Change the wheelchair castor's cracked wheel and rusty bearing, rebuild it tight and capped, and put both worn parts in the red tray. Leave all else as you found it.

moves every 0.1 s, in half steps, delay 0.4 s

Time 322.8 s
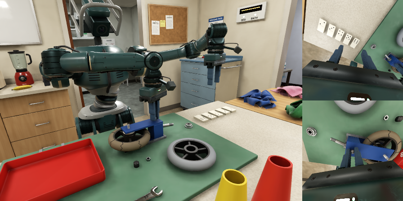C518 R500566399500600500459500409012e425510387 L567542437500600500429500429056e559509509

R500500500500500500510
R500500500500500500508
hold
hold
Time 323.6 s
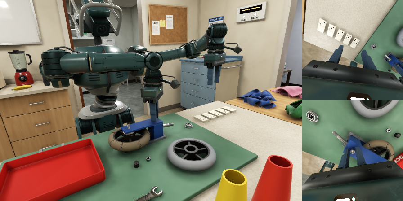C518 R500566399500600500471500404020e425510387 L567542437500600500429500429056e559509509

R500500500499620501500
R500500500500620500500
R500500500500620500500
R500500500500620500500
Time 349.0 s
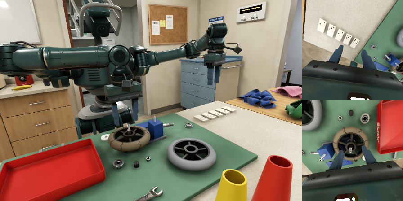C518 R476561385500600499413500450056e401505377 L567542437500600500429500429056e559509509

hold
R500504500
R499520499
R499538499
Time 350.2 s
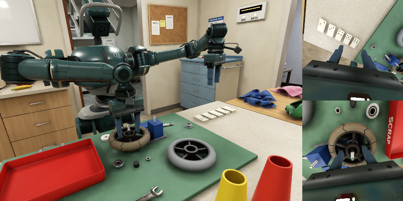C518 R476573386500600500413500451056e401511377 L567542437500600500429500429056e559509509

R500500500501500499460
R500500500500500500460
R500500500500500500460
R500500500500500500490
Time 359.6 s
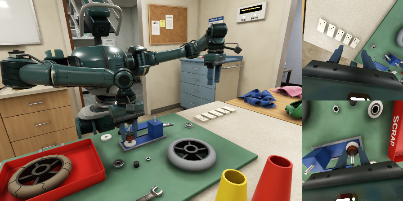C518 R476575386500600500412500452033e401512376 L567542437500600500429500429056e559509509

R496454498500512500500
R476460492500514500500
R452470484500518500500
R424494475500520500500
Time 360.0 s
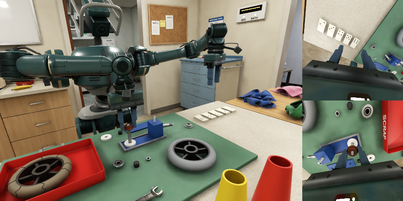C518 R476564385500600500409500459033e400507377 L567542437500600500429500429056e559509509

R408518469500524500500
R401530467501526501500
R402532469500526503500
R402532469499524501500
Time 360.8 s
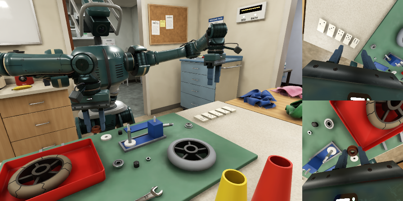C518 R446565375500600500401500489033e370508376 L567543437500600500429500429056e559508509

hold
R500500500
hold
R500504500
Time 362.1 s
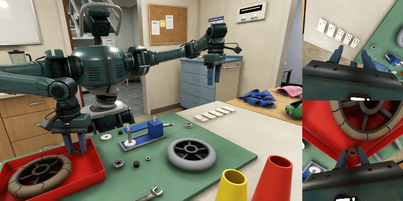C518 R434583372500600500400500501033e359516377 L567542437500600500429500429056e559509509

hold
hold
hold
R499474499500498500500 L481518488500494500490
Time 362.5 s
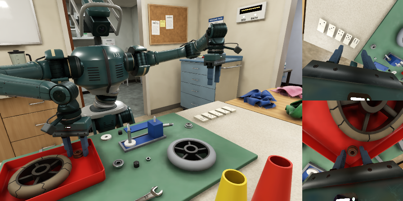C518 R434584372500600500400500501042e359516377 L567542437500600500429500429056e559509509

R496444498500494500500 L461536476500486500500
R485418490500486500500 L442552464500480500500
R471404484501480501500e473460515 L431562455500474500500
R464400479500476500500 L424566451500472500500e499510458
R463406478500474500500 L424568451500472500500e496508449
R465434481501478501500 L426568454499472501500e495514447
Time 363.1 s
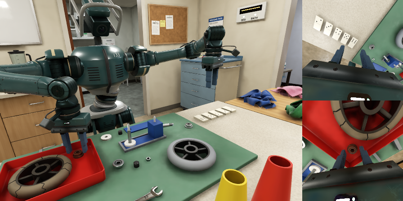C518 R433576372500600500400500498042e357512378 L562548433500600500434500425046e559510506

R471460484500484503500 L432570457499472501500e493516449
R483484491 L450566467499476501500
R494496497500498500500 L470556479500482500500
L486534491
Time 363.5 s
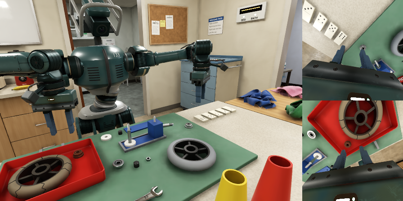C518 R426556367501600500402501480042e351506382 L546562423501600501451501413046e558512495

hold
L501500501499500501500
hold
L500500500
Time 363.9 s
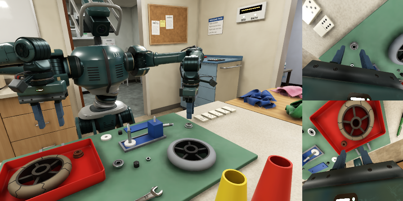C518 R423552365500600500403500475042e349505382 L537575417500600501465501406046e557516489

L499504499
L497520497
L497536497
L497540497
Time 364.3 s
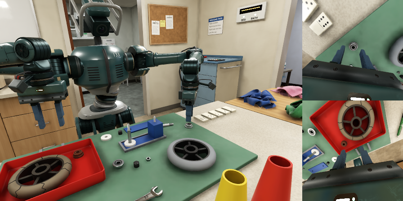C518 R423552365500600500403500475042e350505382 L537575417500600500465500406046e558516489

L499532499
L500522500
L500512503
hold
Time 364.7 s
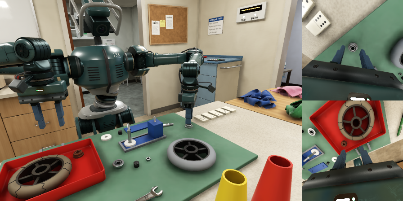C518 R423552365500600500403500475042e350505382 L536580416500600500465500406046e557519488

L500500500
hold
L500500500500500500460
L500500500500500500460
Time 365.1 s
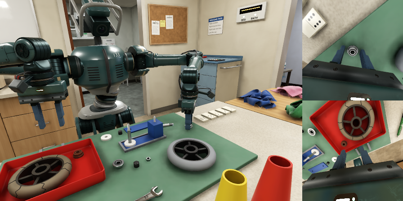C518 R423552365500600500403500475042e350505382 L536585416500600500465500406046e557520488

L500500500500500500460
L500500500500500500465
hold
hold
hold
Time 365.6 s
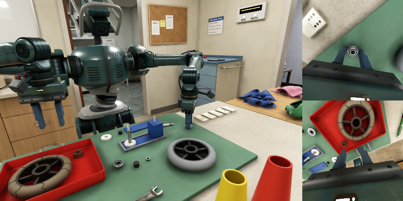C518 R423552365500600500403500475042e350505382 L536585416500600500465500406033e557520488

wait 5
L497472500500502500500
L490446495500508500500
L468428483500516500500
L442428470501524499500
L422436461501528499500e476464440
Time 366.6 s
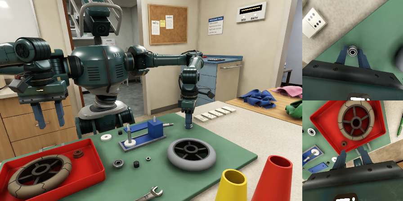C518 R423552365500600500403500475042e350505382 L536583416500600500465500406032e557519488

L414446455500528500500
L412452453500526500500
L411454455500526500500
L410454453499528501500
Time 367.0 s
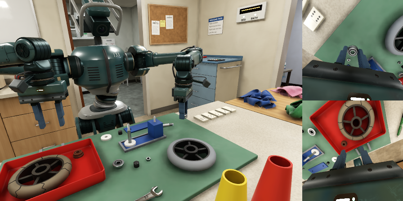C518 R423553365500600500403500475042e350505382 L525568411500600500450501413032e554513480

L408452452499528501500
L410452453500528500500
L410454453500526500500
L410458453500526500500
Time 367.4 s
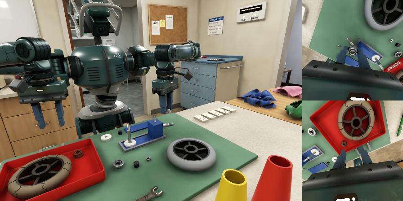C518 R423552365500600500403500475042e350505382 L506558401500600500434500425032e546508465

L414466455500526500500e425478444
L433492464499522501500e443488460
L455516476499518501500
L478520488
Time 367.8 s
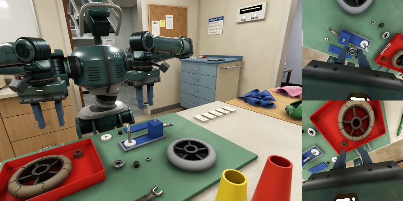C518 R423552365500600500403500475042e350505382 L486548391500600501420501439032e531503450

hold
hold
hold
hold
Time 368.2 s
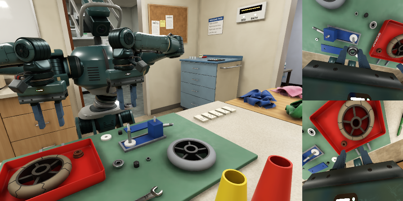C518 R423552365500600500403500475042e350505382 L476549385500600501413500450032e522502444

L500524500
L499548501
L500560500
L501558501
L499546501
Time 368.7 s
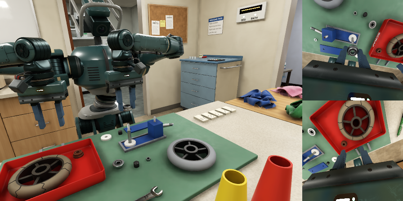C518 R423552366500600500403500475042e350505382 L475551385500600500413500450032e523503443

L499536501
L500530500
L500528500
L500520500
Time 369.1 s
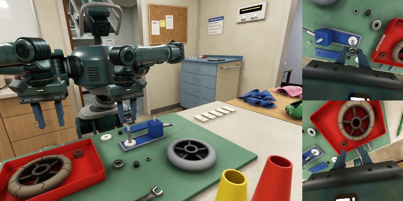C518 R423552365500600500403500475042e350505382 L475562385500600500413500450032e524509443

L500512500
L500508500
L501512501
L501526501
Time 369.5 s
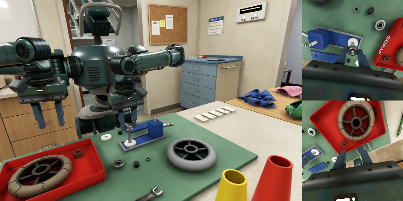C518 R423552365500600500403500475042e350505382 L475568385500600500413500450032e524512443

L501542501
L501550501
L501548501
L501536501
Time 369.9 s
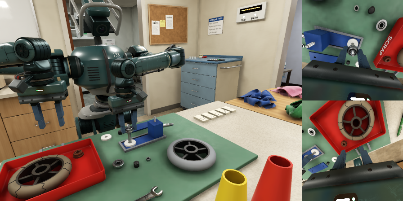C518 R423552365500600500403500475042e350505382 L475571385500600500413500450032e525514443

L501520501
hold
hold
hold
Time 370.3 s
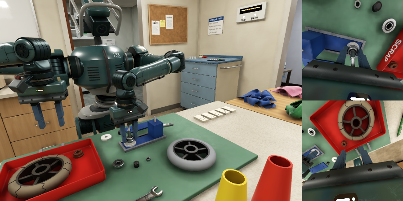C518 R423552365500600500403500475042e350505382 L475581385500600500413500450032e524518442

L500504500500502500510
hold
L500502500500500500500
hold
L503490500
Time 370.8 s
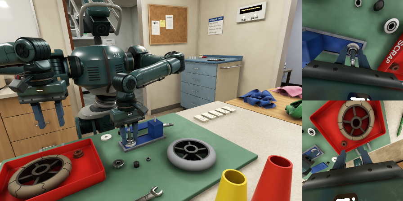C518 R423552366500600500403500475042e350505382 L475581385500600500413500450034e524519442

L503468500
L500444500
L499432499
L499426499500498500500
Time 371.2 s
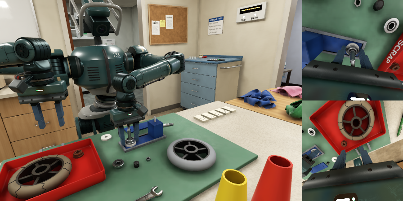C518 R423552365500600500403500475042e350505382 L476581385500600500413500450042e524519442

L501426499
L520438492501498499514
L552458479
L577482468500498500500
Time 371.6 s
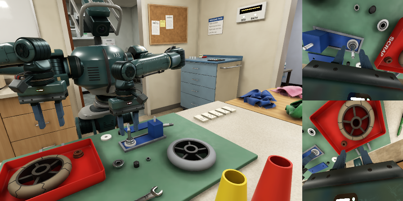C518 R423552365500600500403500475042e350505382 L475568385500600500413500450042e525512443

L590502465
L595516463499498499500
L595518461499498499500
L595518461
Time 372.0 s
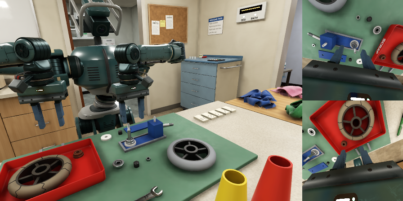C518 R423552365500600500403500475042e350505382 L485558381500600500414500449056e526508445

L595520461500498500500
L593520462
L590522465499498499500
L573528470
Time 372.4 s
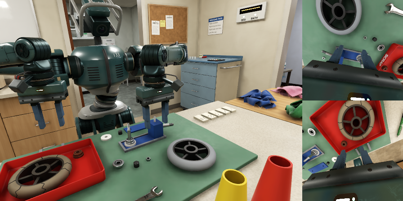C518 R423552365500600500403500475042e350505382 L505561374500600500415500448056e528511445

L552538479500498497500
L527532488
L510518493
hold
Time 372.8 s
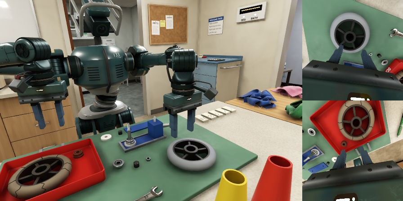C518 R423552365500600500403500475042e350505382 L523567367499600500415500447056e523514442

hold
hold
L496520501
L491538503499500501500
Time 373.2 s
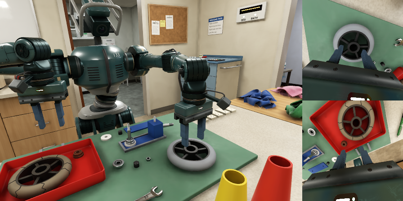C518 R423552365500600500403500475042e350505382 L527571365500600501416501446056e520517440

L491538503
L497522500
L500512500
L500508500
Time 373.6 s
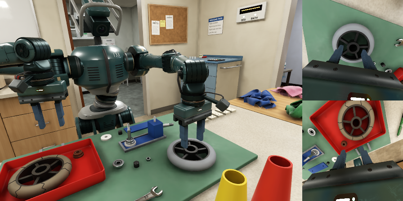C518 R423552365500600500403500475042e350505382 L526575365500600500416500446056e521519440

hold
hold
L500500500500500500460
L500500500500500500460
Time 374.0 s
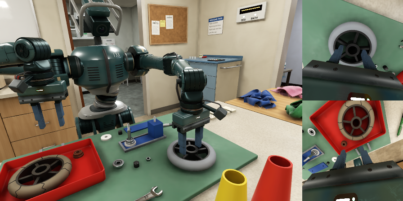C518 R423552365500600500403500475042e350505382 L526578365500600500416500446056e522521441

L500500500500500500460
L499500499500500500460
L499500499500500500490
L500500500500500500490
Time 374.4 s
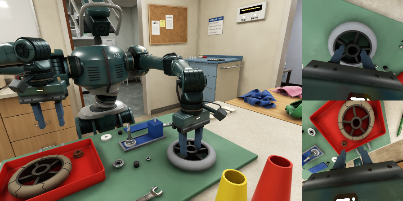C518 R423552365500600500403500475042e350505382 L526579365500600500416500446044e522521441

L500500500500500500490
hold
hold
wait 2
L497476500
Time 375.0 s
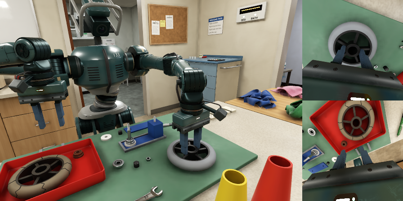C518 R423552365500600500403500475042e350505382 L526579365500600500416500446043e522521441

L493450501
L474430511
L451424521500502500500
L431432529
L418444533
L414456537501502501500
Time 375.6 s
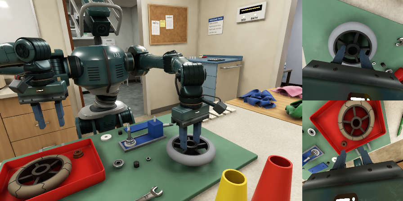C518 R423552365500600500403500475042e350505382 L523570366500600500416500446043e523516442

L411458537
L411458537500502500500e497468506
L410460535500502500500
L408468537501502501500
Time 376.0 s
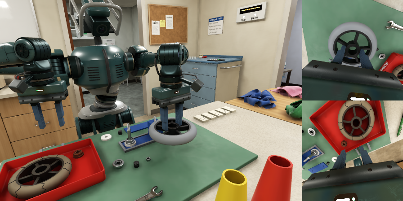C518 R423552365500600500403500475042e350505382 L507558372500600500415500448043e527509445

L410480535501502501500
L424514530
L441550525500502500500
R500500500 L468574513501504501500
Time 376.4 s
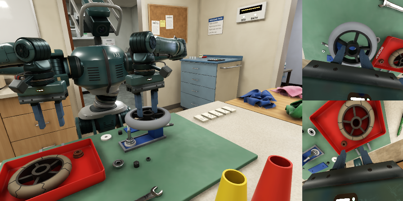C518 R423552365500600500403500475042e350505382 L488550380500600500414500449043e525504445

L490576504
L499562501
L501542501
L500520500
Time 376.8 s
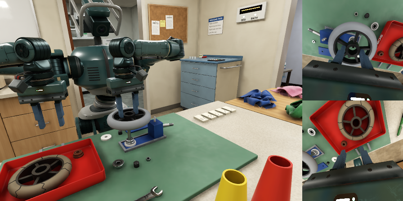C518 R423552365500600500403500475042e350505382 L475558385501600500413501450043e523507443

hold
L500498500
hold
L501500501
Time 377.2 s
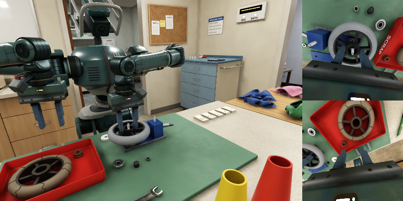C518 R423552365500600500403500475042e350505382 L475569385500600500413500451043e524512443

L500506500
L499512501
L499512501
L500508503
L499506501
L500508500
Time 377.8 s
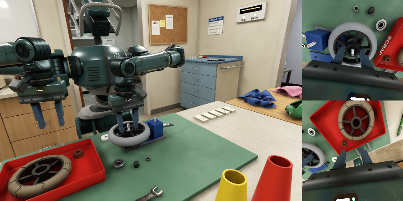C518 R423552365500600500403500475042e349505382 L475570385500600500413500451043e524513443

L500510500
L500510500
hold
hold
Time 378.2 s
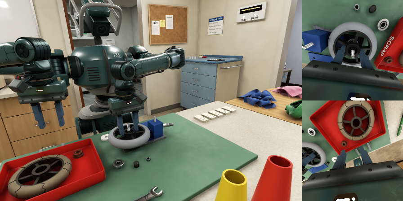C518 R423552365500600500403500475042e349505382 L475572385500600500413500451043e524514443

hold
L500502500500500500510
L500502500500500500509
hold
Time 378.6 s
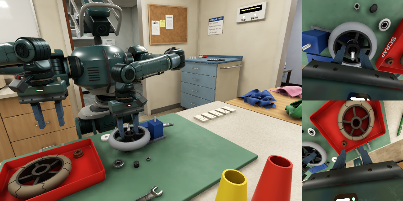C518 R423552365500600500403500475042e350505382 L475574385500600500413500451043e524515443

hold
L500496500
L500476500
L500450500
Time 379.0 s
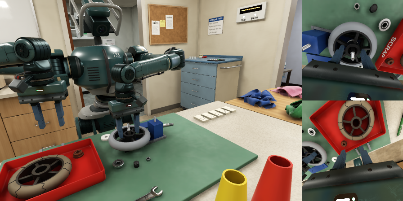C518 R423552365500600500403500475042e349505382 L475574385500600500413500451052e524515443

L501432501499498501500
R503502500500500500504 L510426505500494500500
R521508496500496500500 L536436521500494500500
R544516491500492500500 L565448537500494500500
R571526488500490500500 L586464548500492500500
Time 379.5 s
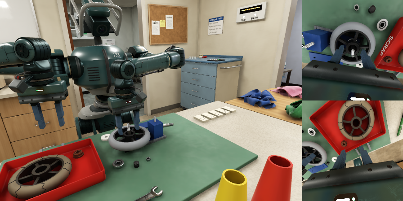C518 R423552365500600500403500475042e349505382 L475567385500600500413500450052e525511443

R585532486500488500500 L590476550500492500500e567484569
R591534483500486500500 L592482551500494500500
R594534483499486499500 L593482552503494500500
R595536485499486499500 L593482552503494500500
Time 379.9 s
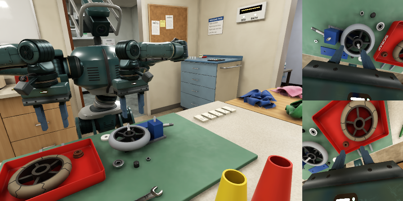C518 R429555364500600500404500472046e357506379 L485554391500600499415500447052e534505452

R594536483500486500500 L592484551500492500500
R591538483500486500500 L592482551500492500500
R585540486499486499500 L593480552501494499500
R561544489499488499500 L593482552501494499500
